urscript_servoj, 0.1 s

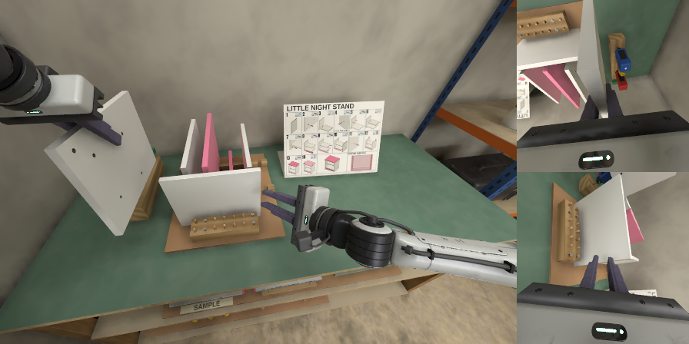R joints 63 45 -91 126 7 -40 3, 473 16 183, 62 66 -43, 61 -5 79, 22. L joints 139 75 -115 125 82 -87 -118, 463 363 357, 54 16 -83, -25 97 2, 15. Torso joints 391. Base. Head 6 43. Camera 153 9 585, 72 7 -69, 10 -100 0
servoj([1.0911, 0.7901, -1.5851, 2.2044, 0.1284, -0.6955, 0.0558]) # right
rq_move(211) # right
servoj([2.4256, 1.3003, -2.0085, 2.1888, 1.4289, -1.5138, -2.0512]) # left
rq_move(225) # left
set_torso([0.391])
set_base([0.000, 0.000, 0.0000])
set_head([0.0996, 0.7577])

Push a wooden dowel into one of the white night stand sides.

servoj([1.1261, 0.7131, -1.5722, 2.1855, 0.2894, -0.8158, 0.1070]) # right
servoj([2.4288, 1.3016, -2.0058, 2.1924, 1.4286, -1.5166, -2.0496]) # left
rq_move(255) # left
set_base([0.000, 0.000, 0.0001])
